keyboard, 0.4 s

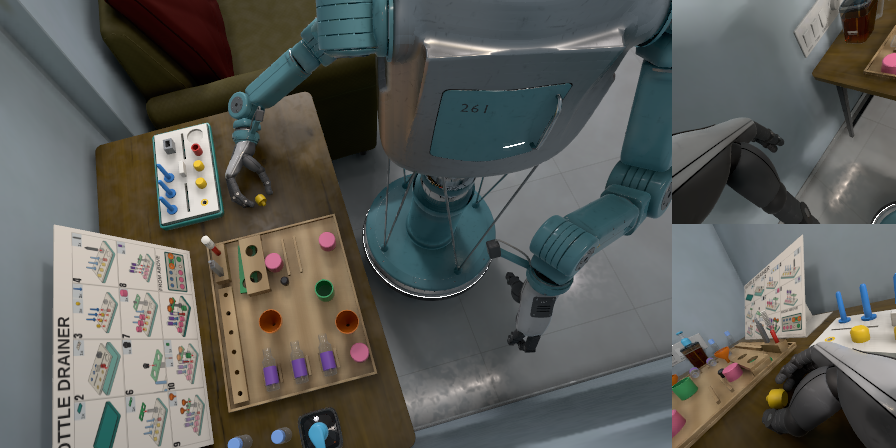R -255 949 481, 56 42 -72, -79 0 -61, 36, tips 15 21 124, 23 73 126, 7 73 125. L 266 835 174, 0 96 28, -1 -28 96, 96, tips 15 12 123, 21 -106 124, 4 -106 125. Base. Camera 1717, -7 92 39, 100 7 0

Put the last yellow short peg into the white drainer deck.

R> x10 thumb 0 5 0 index 0 -7 0 middle 0 -4 0
